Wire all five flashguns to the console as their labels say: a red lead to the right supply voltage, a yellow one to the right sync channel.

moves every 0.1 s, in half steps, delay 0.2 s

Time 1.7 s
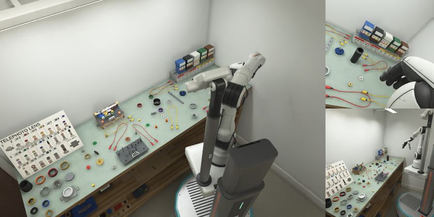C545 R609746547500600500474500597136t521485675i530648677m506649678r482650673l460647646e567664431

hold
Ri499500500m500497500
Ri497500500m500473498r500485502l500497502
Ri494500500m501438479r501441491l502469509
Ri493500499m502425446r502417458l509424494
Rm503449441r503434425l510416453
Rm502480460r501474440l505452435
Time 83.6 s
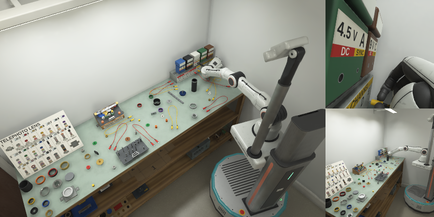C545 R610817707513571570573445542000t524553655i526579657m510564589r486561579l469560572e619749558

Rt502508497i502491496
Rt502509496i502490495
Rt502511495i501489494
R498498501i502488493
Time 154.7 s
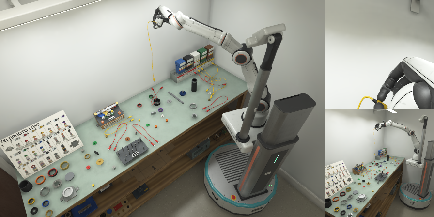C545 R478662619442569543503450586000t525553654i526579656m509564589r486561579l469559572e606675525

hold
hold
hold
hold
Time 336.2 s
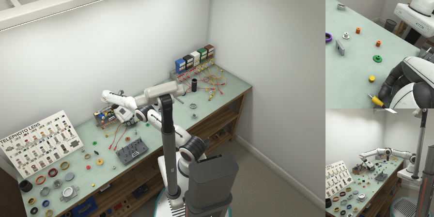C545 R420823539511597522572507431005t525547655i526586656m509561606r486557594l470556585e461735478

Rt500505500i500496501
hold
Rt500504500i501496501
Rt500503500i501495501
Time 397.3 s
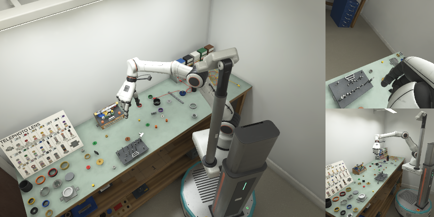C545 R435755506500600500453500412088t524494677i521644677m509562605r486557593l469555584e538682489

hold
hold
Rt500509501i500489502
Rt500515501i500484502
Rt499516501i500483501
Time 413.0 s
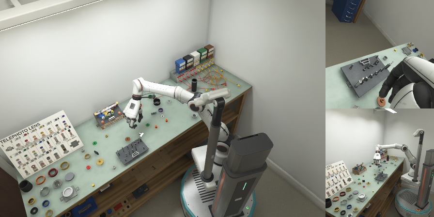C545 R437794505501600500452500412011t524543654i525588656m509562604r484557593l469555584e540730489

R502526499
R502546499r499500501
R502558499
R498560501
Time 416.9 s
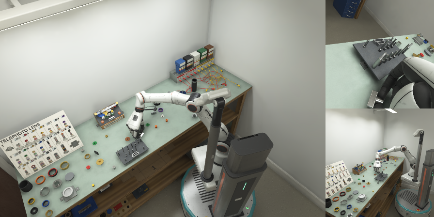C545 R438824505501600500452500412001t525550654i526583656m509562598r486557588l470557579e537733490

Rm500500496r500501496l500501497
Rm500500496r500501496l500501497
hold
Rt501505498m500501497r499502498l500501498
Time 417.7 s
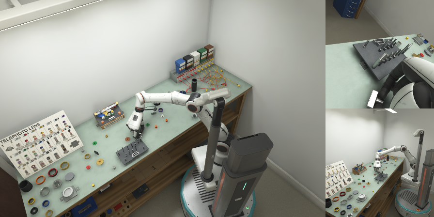C545 R438824505501600500452500412001t524550654i526582656m509563589r486560580l469560573e537733490

R502490499
R503488501
R506490501501506502500
R510494501501514502500
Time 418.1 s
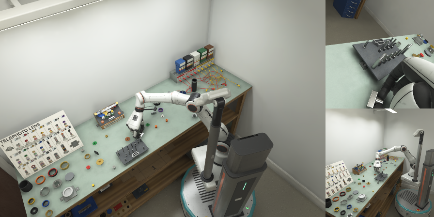C545 R438823505501600500452500412002t524550654i526582656m509564589r486561580l469560572e537732490

R517496501501526502500
R524498501498538501500
R535496499498548501500
R542498499501556502500
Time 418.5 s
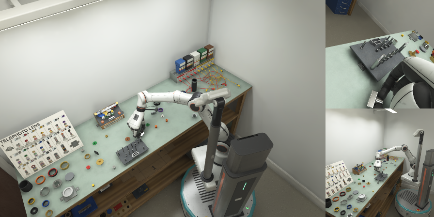C545 R440822505500600500439500420002t524550654i526582656m509564589r486561580l469560572e545727487

R550496496501564502500
R558498493501568502500
R561498491503566501500
R563498490502564499500
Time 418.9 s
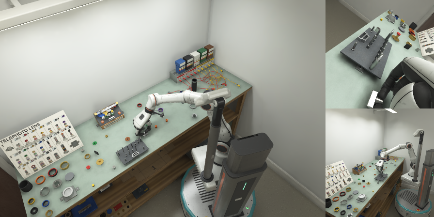C545 R451822504499600499408499461002t524550654i526582656m509564589r486561580l469560572e563718477

R558496490502556499500
R549498491502546499500
R547498491502540499500
R542498491502536499500
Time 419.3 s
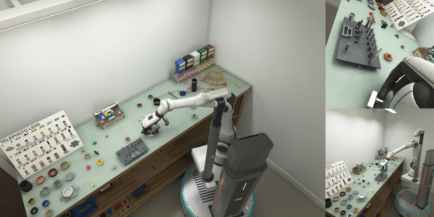C545 R462822503499600499400499499002t524550654i526582656m509564589r486561580l469560572e581714467

R542498491502534499500
R536500493502530499500
R529498493502522499500
R517500496501512497500
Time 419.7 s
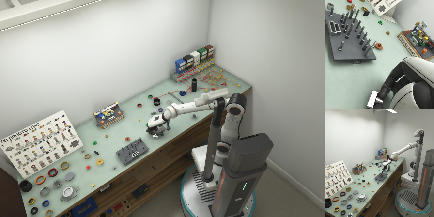C545 R472822501498600499404499529002t524550654i526582656m509564589r486561580l469560572e593714462

R509506499
R503508501
R501502502502500499500
hold
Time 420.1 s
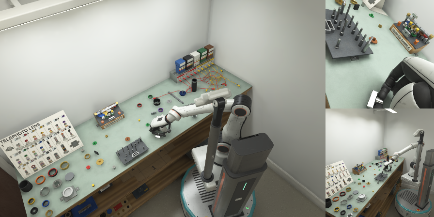C545 R474823500499600499406500535002t524550654i526582656m509564589r486561580l469560572e594714461

hold
hold
R502500499
R502504499
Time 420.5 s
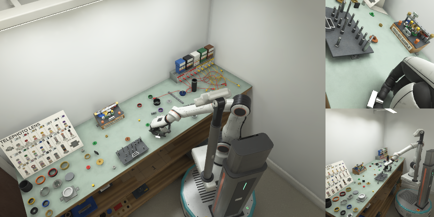C545 R474823500500600500406500535002t524550654i526582656m509564589r486561580l469560572e594714462

R503506501
R503498501
hold
hold
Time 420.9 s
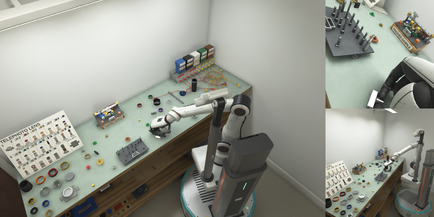C545 R474824500500600500406500535002t524550654i526582656m509564589r486561580l469560572e594714462

hold
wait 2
Rt501504498
Rt500502499i500498499
Rt500499500i500501500
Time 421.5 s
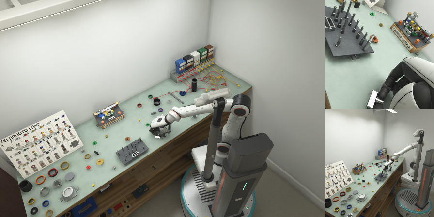C545 R474823500500600500406500535002t525550654i526582656m509564589r486561580l469560572e594714462

Rt500499500
Rt500498500i500502500
Rt500498500i500503500
Rt500495500i499505500m500500501r500500501l500500501
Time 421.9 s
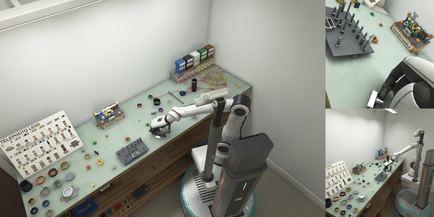C545 R474823500500600500406500535004t524548655i526584656m509564589r486561580l469560572e594714462

Rt500490500i499510500m500499507r500500504l500500504
Rt499486502i498514500m500499508r500497508l501497507
Ri498514500m500500509r500494507l501496508
Rt499495500i498510500m500500508r500497507l501498506
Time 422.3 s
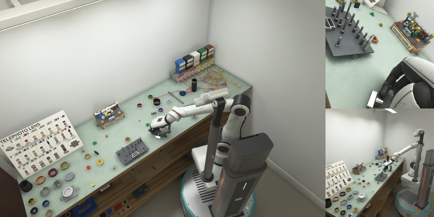C545 R474823500500600500406500535023t524536655i524598656m509562597r486559586l469557578e594714462

Ri500502500m500499507r500499506
Rt500498499i500498500r500500503l501500502
R503494501t500500499i500497500r500500502l501500502
R503486501i500497501l500499502
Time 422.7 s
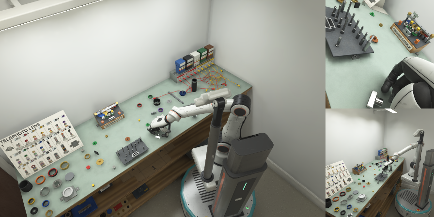C545 R474823500500600500406500535028t523532655i523602656m509562605r486556593l470556583e594714462

R501474502i500499500l500499501
R501466502
R502474499
R502486499
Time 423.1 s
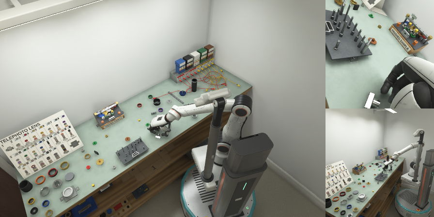C545 R474819500500600500406500535027t523533654i523600656m509562605r486557593l469555584e597715461

hold
R501498502
hold
hold
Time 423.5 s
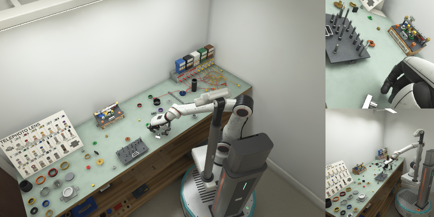C545 R474817500500600500406500535027t523533654i523600656m509562605r486557593l469555584e597715461

R503498498511500495500
R502500496523500492500
R498500494529500490500
R498502494531500489500
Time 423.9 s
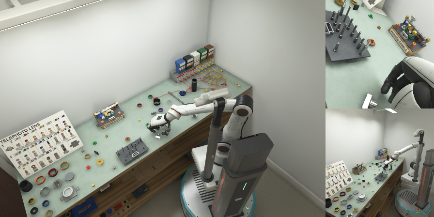C545 R474817500503600508406500535027t523533654i523600656m509562605r486557593l469555584e597715461

R498502494533500488500
R497502492533500488500
R499502491531498489500
R499504491531498489500
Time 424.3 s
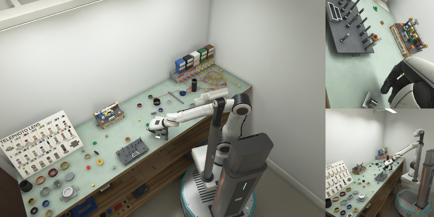C545 R474818500512594532406500535027t523533654i523600656m509562605r486557593l469555584e594714464

R499504491533500488500
R497504492533500488500
R500506493530500487500
R500506493530500487500
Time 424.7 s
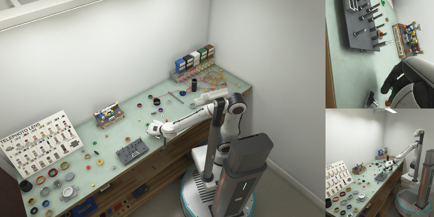C545 R474818499519583553406499535027t523533654i523600656m509562605r486557593l469555584e585714465

R498504494531500489500
R498504494533500488500
R501504494532500486500
R501504494530500487500
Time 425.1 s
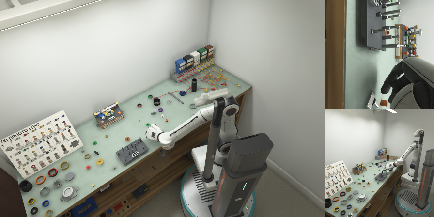C545 R473818499526566570406499535027t523533654i523600656m509562605r486557593l469555584e574715462

R501506497521500491500
R501510502
R502512503502500499500
R502510503
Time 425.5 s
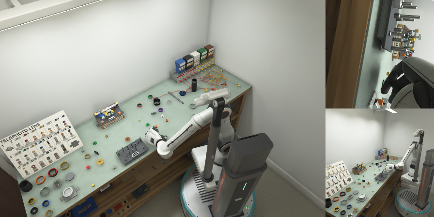C545 R473818498530553579406500535027t523533654i523600656m509562605r486557593l469555584e565716459

R503506501
hold
hold
hold
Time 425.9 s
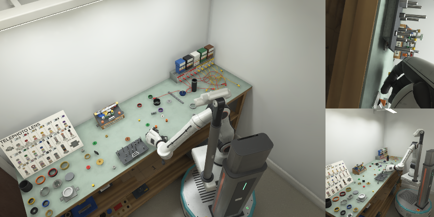C545 R473820498529553580406500535027t523533654i523600656m509562605r486557593l469555584e564717459

hold
hold
R501500502
R499500503
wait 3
R503500501
R503502501
hold
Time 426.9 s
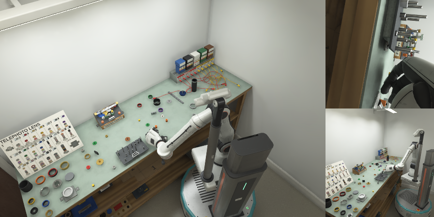C545 R473820499529553580406500535027t523533654i523600656m509562605r486557593l469555584e564717459

R501502502
R501504502
hold
R502502499
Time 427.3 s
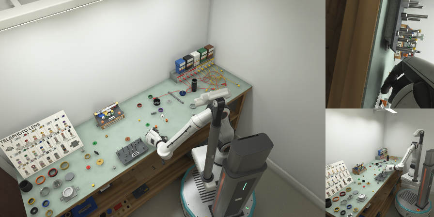C545 R473821499529553580406500535027t523533654i523600656m509562605r486557593l469555584e564717459

hold
R501498502t501500501
R501498502t502500501
hold
hold
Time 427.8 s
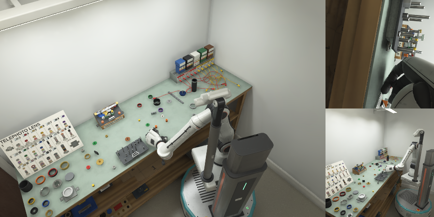C545 R473821499529553580406500535027t523533654i523600656m509562605r486557593l469555584e564717459

hold
Rt502500500
Rt502504500i500499500
Rt502507500i501495500
hold
Rt501504500i500495500
Ri500496500
Rt501497500i500500501
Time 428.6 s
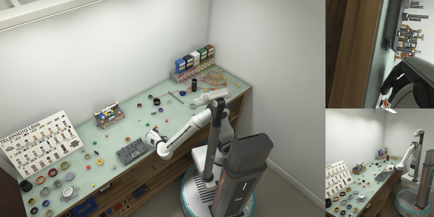C545 R473821498530553579406500535018t523538655i524595656m509562605r486557593l469555584e564717459

Rt501500499i500498499m500500499l501500499
Rt501503499i501496498m500500496r500501496l501501497
Rt501506498i501494497m500500495r500500496l501501496
Ri501495498m500500495r500500496l501501496
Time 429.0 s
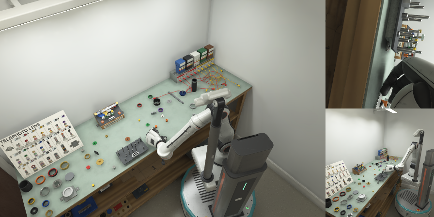C545 R473821499530553579406500535018t523538654i524593656m509562602r486557591l470556582e563717459

Rt501504499i500496499m500500495r500500496l501501496
Rt501502500i500498500m500500496r500500496
Rm500500496r500501496l500501497
Rm500501497l500501497
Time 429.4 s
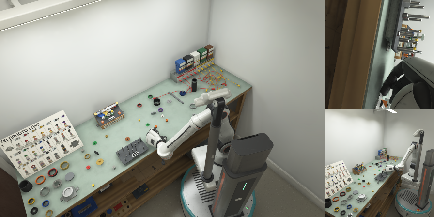C545 R473821498529553580406500535017t523538654i524593656m509562597r486557586l470557578e564717459

Rr499502498
hold
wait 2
R503496501
R503494501
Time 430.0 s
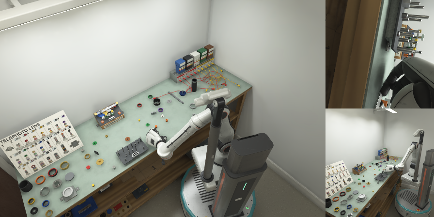C545 R473821498529553580406500535018t523538654i524593656m509563594r486558583l470558575e564717459

R501492502
R501490502
R501488502
R501488502
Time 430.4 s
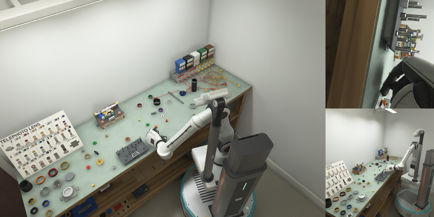C545 R473820499529553580406500535018t524538654i524593656m509563594r486558583l470558575e565717459

hold
R502496499
hold
hold
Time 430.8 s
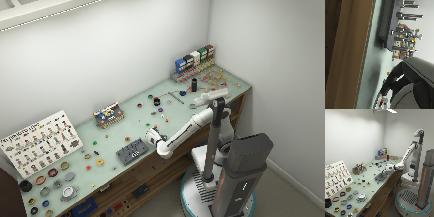C545 R473818498529553580406500535018t524538654i524593656m509563594r486558583l470558575e565716459

R501490502
R501482502
R501478502498500501500
R501480502497498502500
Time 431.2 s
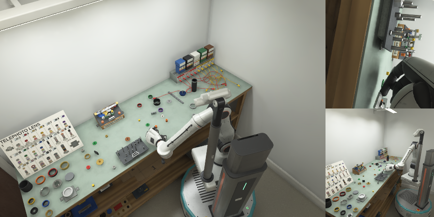C545 R473816498529553580406500535018t524538654i524593656m509563594r486558583l470558575e567716460

R501480502492498503500
R503478501489498502500
R501478502488496503500
R499480503484496505500t500504499i500497499r500501500
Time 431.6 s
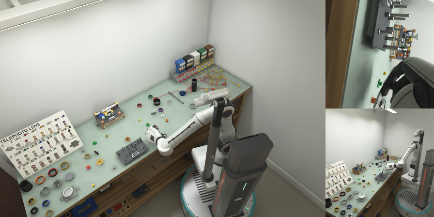C545 R473812498527557577406500533018t524538654i524593656m509563594r486558583l470558575e572715462

R496488505481496508500i501496499m500500499r500501499
R493494504479494509500t500505499i501495499m500501498r500502498l500501499
R490498507478492507500m500501497r500501497l500501498
R487498506476492506500t501506498i501494498m500501497r499501497
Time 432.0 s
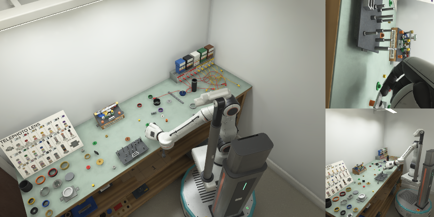C545 R472810499522568570405500530018t524539654i525593656m509563593r486560583l469558575e580714464

R484496508474492508500t501507498r499501498
R481496508472492509500l500500499
R479496509469492508500t500507498i501493498m500500499r500501499
R478496510468492506500t500507498
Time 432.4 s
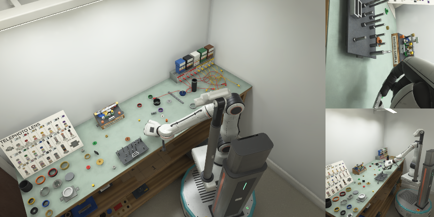C545 R467811499514581557403500524016t524540654i525592656m509564590r485561580l469559573e586714465

R473496510467490508500t501505499i501496499
R473496510467490508500t501503500i500497500
R476496511469492508500t500499502i499499502m500498517r500496514l502496512
R486496507482496505500t500501502i500498503
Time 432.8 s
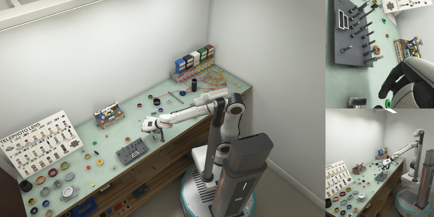C545 R461811500508593536401501517005t525547653i526584654m509564589r486561580l469559572e586714465

R495498503t500503501i500497501l501498509
R502500499499500503500t500505500i501495500
Rt500505500i501495500
Ri501495500
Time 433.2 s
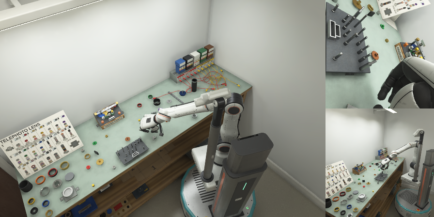C545 R459811501504596529401500515000t525551654i526580657m509562606r486557594l470555584e585714465

Rt500503500i500495500
Rt500499500i499502500
R503500501498506501500t500493500i499510500
R504500499498512501500t500487501i498516500
